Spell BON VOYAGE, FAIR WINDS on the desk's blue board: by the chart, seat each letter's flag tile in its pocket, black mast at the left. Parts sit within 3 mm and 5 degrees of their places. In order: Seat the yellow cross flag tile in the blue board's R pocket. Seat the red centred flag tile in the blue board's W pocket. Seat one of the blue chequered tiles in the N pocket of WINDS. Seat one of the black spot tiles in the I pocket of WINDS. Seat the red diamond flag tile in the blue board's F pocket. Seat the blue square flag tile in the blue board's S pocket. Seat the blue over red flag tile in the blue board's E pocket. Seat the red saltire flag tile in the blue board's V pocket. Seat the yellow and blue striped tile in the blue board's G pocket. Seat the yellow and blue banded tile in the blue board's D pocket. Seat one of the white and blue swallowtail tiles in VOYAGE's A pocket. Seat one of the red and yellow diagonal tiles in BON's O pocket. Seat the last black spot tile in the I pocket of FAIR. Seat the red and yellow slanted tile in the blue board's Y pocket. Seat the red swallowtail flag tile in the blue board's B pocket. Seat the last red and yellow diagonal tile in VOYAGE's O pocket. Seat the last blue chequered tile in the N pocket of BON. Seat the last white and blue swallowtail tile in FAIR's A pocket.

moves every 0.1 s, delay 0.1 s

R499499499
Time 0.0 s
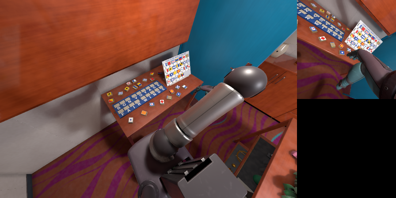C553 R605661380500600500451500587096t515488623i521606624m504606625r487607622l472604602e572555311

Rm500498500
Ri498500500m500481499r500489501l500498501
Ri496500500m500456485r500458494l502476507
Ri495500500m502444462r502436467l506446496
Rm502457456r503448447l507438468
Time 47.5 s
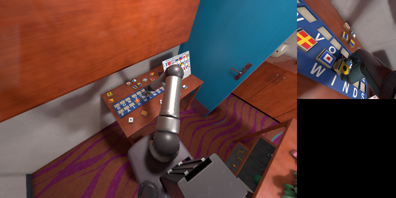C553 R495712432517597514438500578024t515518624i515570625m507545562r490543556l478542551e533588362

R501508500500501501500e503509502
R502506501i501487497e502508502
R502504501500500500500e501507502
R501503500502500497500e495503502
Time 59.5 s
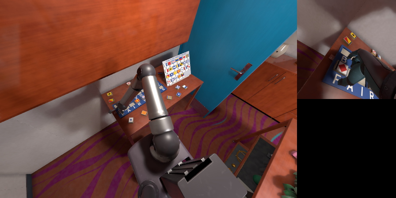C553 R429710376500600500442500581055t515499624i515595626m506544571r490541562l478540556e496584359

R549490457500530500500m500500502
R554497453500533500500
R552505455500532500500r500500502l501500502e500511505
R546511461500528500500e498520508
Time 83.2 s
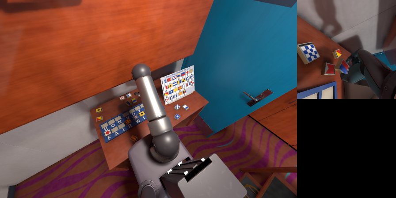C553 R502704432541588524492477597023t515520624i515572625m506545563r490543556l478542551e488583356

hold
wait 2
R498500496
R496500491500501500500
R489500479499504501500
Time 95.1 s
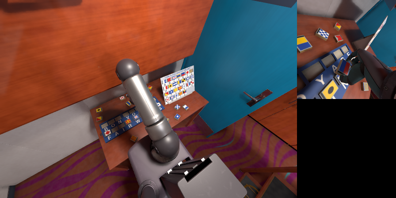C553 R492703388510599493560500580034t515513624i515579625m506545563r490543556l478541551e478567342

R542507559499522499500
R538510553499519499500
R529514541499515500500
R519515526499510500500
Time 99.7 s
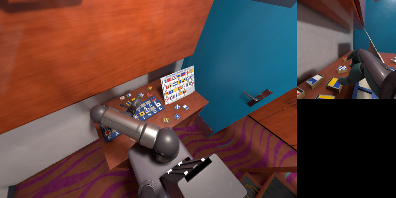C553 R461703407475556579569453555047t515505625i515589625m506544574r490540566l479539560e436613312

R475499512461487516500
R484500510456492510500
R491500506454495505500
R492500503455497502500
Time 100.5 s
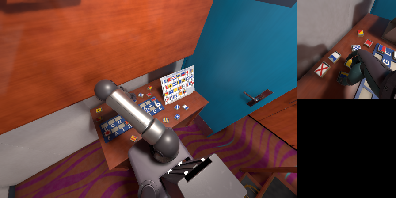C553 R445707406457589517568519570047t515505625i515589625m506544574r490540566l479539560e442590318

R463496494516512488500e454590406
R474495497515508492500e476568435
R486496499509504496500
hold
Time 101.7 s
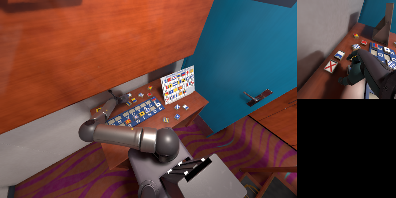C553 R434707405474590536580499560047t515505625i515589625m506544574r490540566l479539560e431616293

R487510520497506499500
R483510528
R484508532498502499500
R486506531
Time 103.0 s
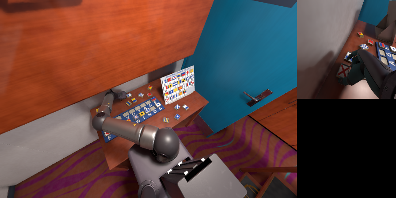C553 R425712419478592534584500555047t515505625i515589625m506544574r490540566l479539560e436626308

R502513500
R502517500t500499500i500499500
R502517500t500504500i500495500m500500499r500500499l500501499
R501512500500500500500t500502500i500498500m499500500r499500500l500501500
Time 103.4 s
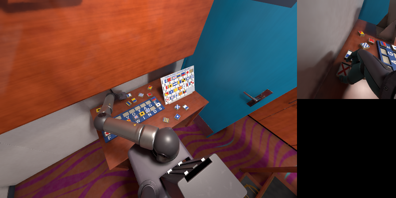C553 R426716419478592534584500555037t515510625i515582626m506544574r490540566l479539560e436628309

R501508499t500502500m500500501
Ri500498500m500500501
Rt500506499i501493499m500500498r500500499l501500499
Rt500511499i501488499m500500497r501500497l501500497
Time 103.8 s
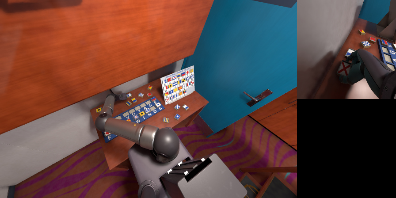C553 R426719419478592534584500555036t515511625i515580626m506544575r489540566l478540560e437631310

R501499500t501513498i501487498m500500497
Rt501514498i501486498m500500497r500500497
Ri501486498m500500497r500500497l501500498
Rt501514499m500500497r500500497l501500498
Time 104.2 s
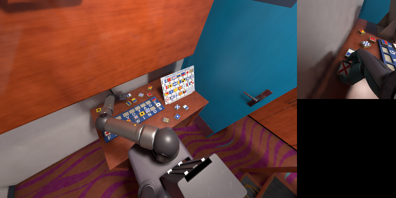C553 R426719419478592534584500555034t515512624i515578625m506544571r490540563l479540557e437631310

Rm500500497r500500497l500500498
R502496500t500512499i501487498m500500497r500500497l500500498
R502491499m500500497l500500498
R503485498i501488499m500500497r500501497l500501498
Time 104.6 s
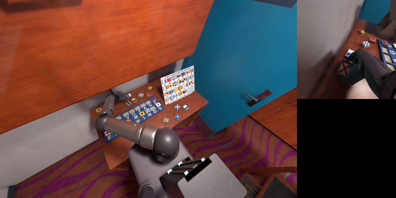C553 R426718420478592534584500555034t515512624i515578625m506544567r490540559l479540554e437631310

R504480495t501511499m501500497l500501498
R509482488500499500500
R515488480i502489498m500501498r499501499l500501499
R522493472501498500500t500510499
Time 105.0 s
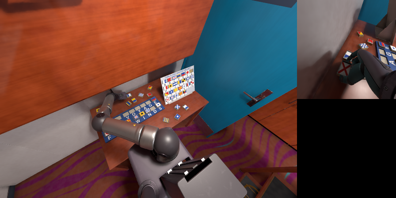C553 R428713416478592533583500555034t515512624i515578626m507544563r490541557l478541552e435625305

R526495468502497500500t500509500i501491499r500502499
R523491469503496501500t500511499i500489499
R513484476503495501500t501514499i501487499r500502499
R504482485503495501500i501486498
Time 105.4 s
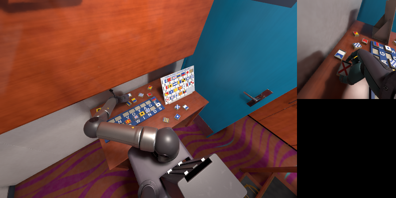C553 R435710407476590535581499559035t515512624i515578626m506545563r490543556l478542551e432618296

R498485493
R497491498501498501500t501512499i501488498
Rt501511499i501489498
Ri501490499
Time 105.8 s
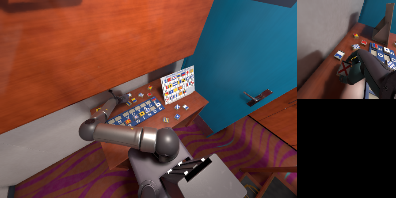C553 R434706405474590536579499561035t515512624i515577625m506545563r490543556l478542551e431615293

hold
Rt501513499i502489499
Ri502488498
Rt500512499i501488498
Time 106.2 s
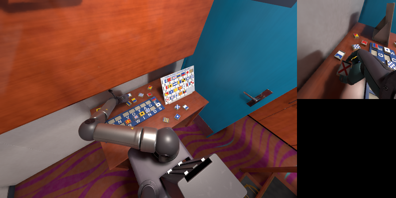C553 R434706405473590535579499561034t515512624i516578626m506545563r490543556l478542551e431614293

hold
Rt501513499i501487498
R503498500500497500500
R505498500500493500500
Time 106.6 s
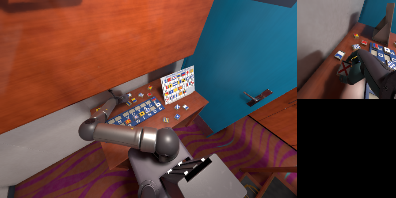C553 R434706405473590535579499562034t515512624i515578625m506545563r490543556l478542551e431614293

R510498502499484499500
R514499503499477498500
R518499504498470498500
R518499503498466498500
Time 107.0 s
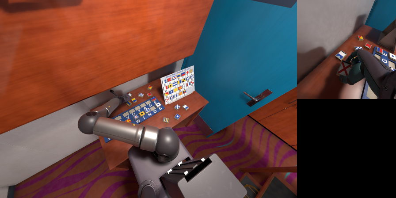C553 R436706406469591529566499575034t515512624i515578625m506545563r490543556l478542551e433607299

R518498503499463498500
R516497503499462498500
R515497503499462498500
R515497503499462498500
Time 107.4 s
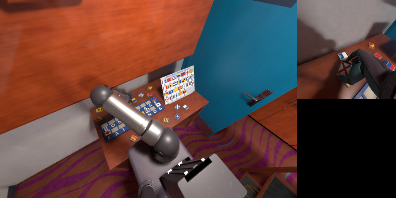C553 R442706407463592511526499597034t515512624i515578625m506545563r490543556l478542551e452585329

R516497503500462498500e571480559
R517497504500462498500e571487552
R518498504500462498500e570493545
R518498504500463498500
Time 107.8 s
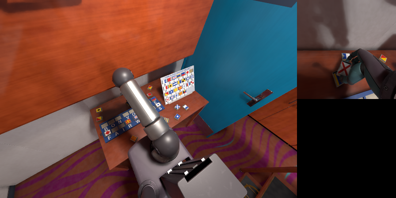C553 R447706407465593495483499599034t515512624i515578625m506545563r490543556l478542551e473579347

R517500503500466498500
R515500503500470498500
R512500501500478498500
R509500500500486498500
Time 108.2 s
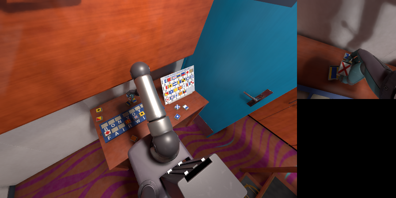C553 R451706408471594484450499586034t515512624i515578625m506545563r490543556l478542551e490579355

R505500499500493499500
hold
hold
hold
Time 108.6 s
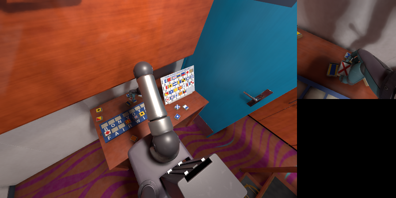C553 R452706408473595482444499583034t515512624i515578625m506545563r490543556l478542551e491580356

B500500501
B498497507
B494490520
B490482534
B488476548
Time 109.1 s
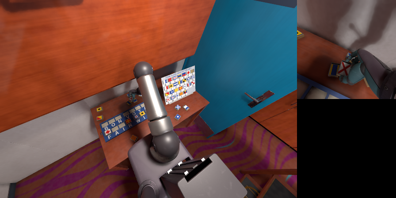C553 R453706408473595482444500583034t515512624i515578625m506545563r490543556l478542551e492580356

R502499500 B485471558
B483466567
B482463572
B482461575
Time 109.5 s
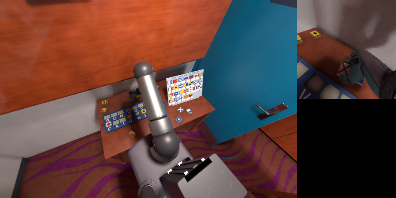C553 R453706408473595482444499583034t515512624i515578625m506545563r490543556l478542551e491580355

B482462575
B483464572
B484467565
Rt502513499 B486472556
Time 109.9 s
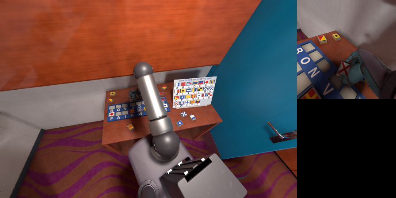C553 R452706408473595482444499583034t515512624i515578625m506545563r490543556l478542551e491580356

B488478545
B492484532
B495491517
hold
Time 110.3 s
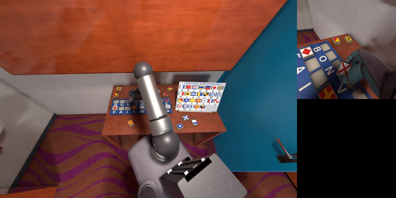C553 R452706408473595482444499583034t516512624i515578625m506545563r490543556l478542551e490580356

hold
hold
hold
hold
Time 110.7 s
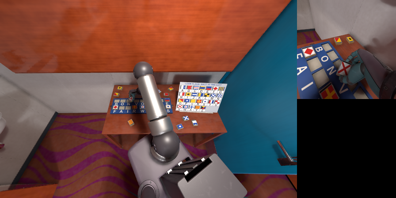C553 R452706408473595482444499583034t516512624i515578625m506545563r490543556l478542551e491580356

hold
hold
Re500501498
R500498499e501502496
Re501503493
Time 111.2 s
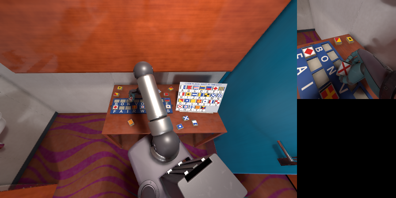C553 R452705408473595482444499583034t516512624i515578625m506545563r490543556l478542551e491579356

Re501504492
Re501505491
Re501506490
Re501507490
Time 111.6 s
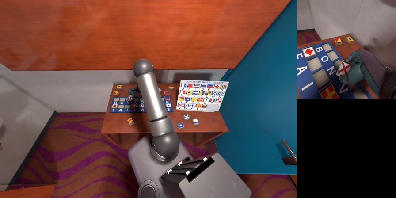C553 R452698408473595482444499583034t516512624i515578625m506545563r490543556l478542551e491574353

Re501507490
R501500500e501507491
Re500506493
Rt500514498
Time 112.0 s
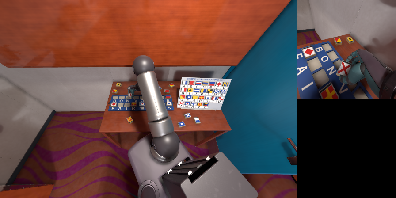C553 R452690408473595483445499583034t516512624i515578625m506545563r490543556l478542551e492568350

hold
hold
hold
R501500499500498500500t501512499
